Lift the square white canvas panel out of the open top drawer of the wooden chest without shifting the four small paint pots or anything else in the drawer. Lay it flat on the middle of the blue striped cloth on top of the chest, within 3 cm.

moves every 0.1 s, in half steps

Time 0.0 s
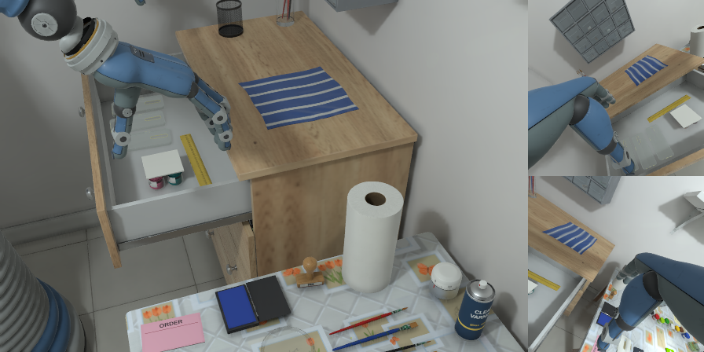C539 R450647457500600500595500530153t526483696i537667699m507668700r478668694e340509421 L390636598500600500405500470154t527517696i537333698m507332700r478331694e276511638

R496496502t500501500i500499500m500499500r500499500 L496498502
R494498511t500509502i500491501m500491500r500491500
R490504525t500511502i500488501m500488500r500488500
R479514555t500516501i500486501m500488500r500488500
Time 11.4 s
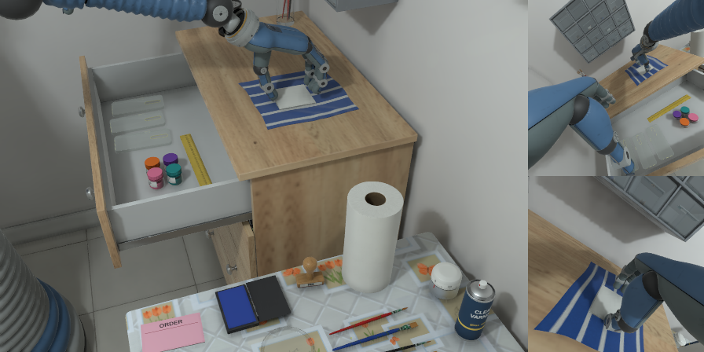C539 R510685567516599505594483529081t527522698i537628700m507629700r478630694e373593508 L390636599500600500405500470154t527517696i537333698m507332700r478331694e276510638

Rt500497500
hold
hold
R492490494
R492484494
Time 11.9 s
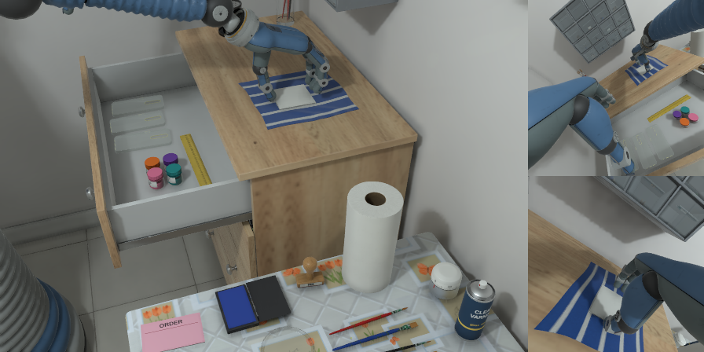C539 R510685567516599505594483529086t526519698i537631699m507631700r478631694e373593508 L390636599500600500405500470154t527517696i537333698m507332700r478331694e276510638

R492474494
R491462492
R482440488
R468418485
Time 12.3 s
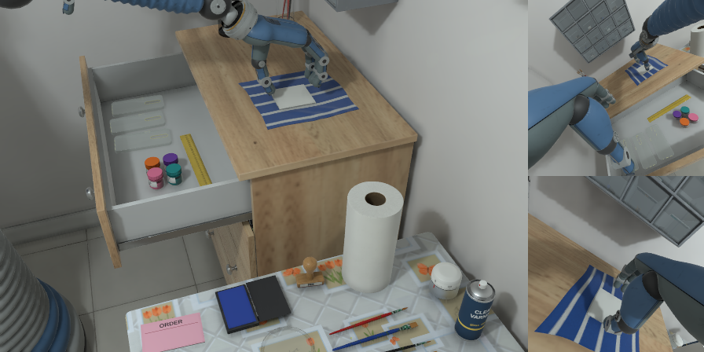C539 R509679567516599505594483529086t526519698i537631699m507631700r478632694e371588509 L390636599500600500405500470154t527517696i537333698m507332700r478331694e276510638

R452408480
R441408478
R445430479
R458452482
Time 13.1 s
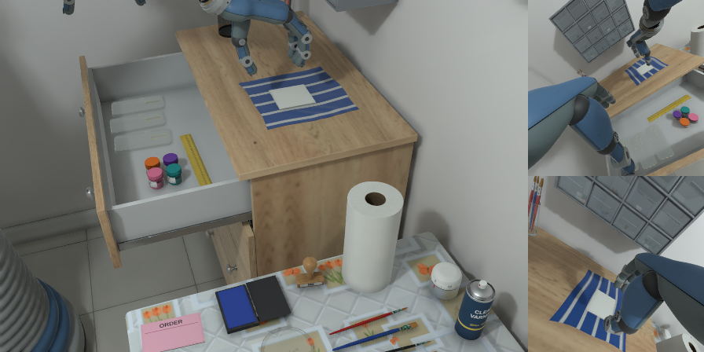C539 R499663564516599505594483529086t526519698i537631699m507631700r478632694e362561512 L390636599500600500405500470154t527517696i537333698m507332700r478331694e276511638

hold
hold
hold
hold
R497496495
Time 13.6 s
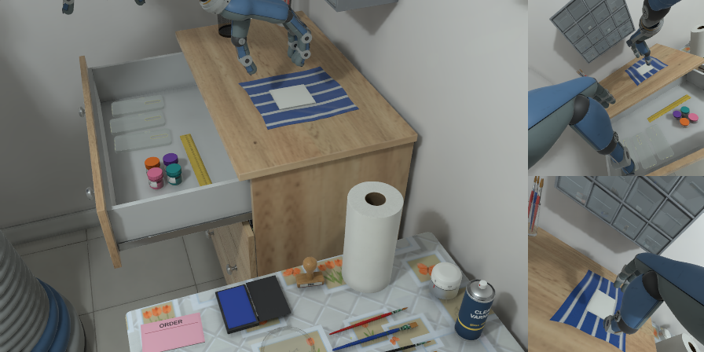C539 R498663564516599505594483529086t526519698i537631699m507631700r478632694e362561512 L390636599500600500405500470154t527517696i537333698m507332700r478331694e276510638

hold
hold
hold
hold
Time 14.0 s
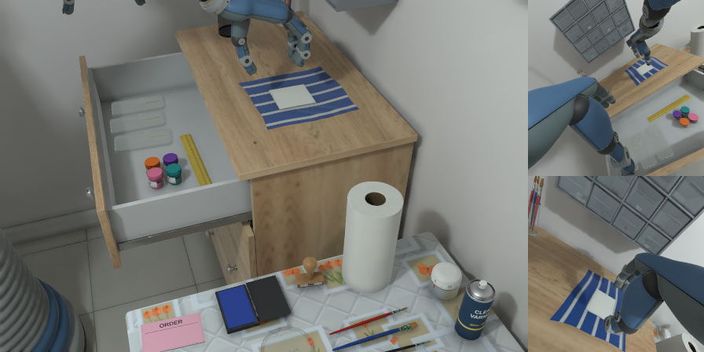C539 R498663564516599505594483529086t526519698i537631699m507631700r478632694e362561512 L390636599500600500405500470154t527517696i537333698m507332700r478331694e276510638

hold
hold
hold
hold
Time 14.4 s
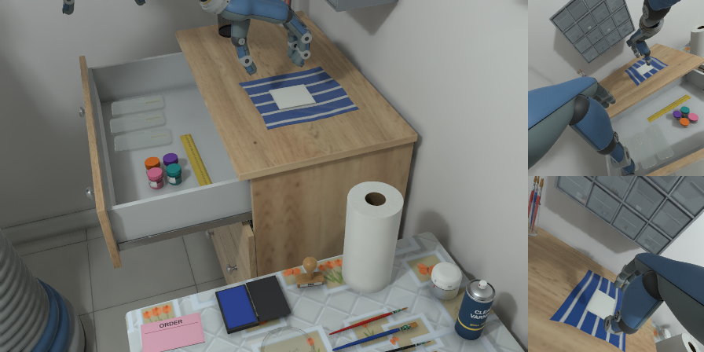C539 R498663564516599505594483529086t526519698i537631699m507631700r478632694e362561512 L390636599500600500405500470154t527517696i537333698m507332700r478331694e276510638

hold
hold
hold
hold
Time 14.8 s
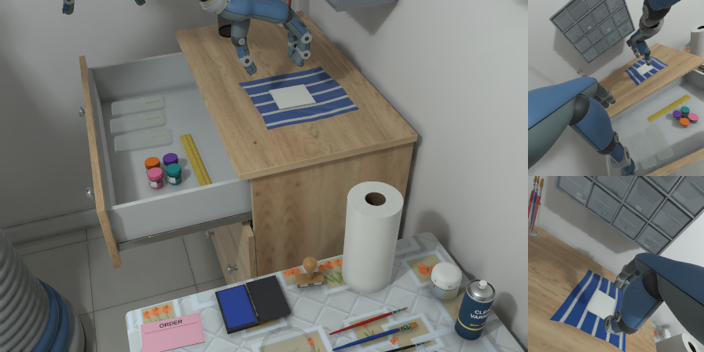C539 R498663564516599505594483529086t526519698i537631699m507631700r478632694e362561512 L390636599500600500405500470154t527517696i537333698m507332700r478331694e276510638

done
